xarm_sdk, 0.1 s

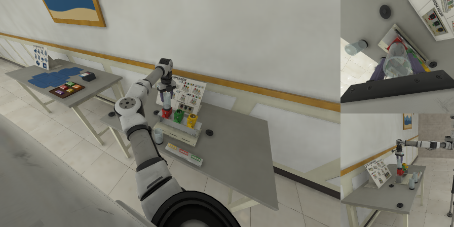R 796 352 260, 0 0 -100, 83 -55 0, 57. Base. Head 27 44. Camera 243 38 721, 64 33 -69, 46 -89 0
arm.set_servo_cartesian([796.1, 351.8, 259.7, -180.0, 0.1, 56.6])
arm.set_gripper_position(443)
base.move(0.0, 0.0, 0.0)
head.move(27.4, 43.6)

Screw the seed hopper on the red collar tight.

arm.set_servo_cartesian([796.1, 351.7, 259.9, -180.0, 0.1, 31.1])
arm.set_gripper_position(372)
base.move(0.1, 0.3, 0.0)
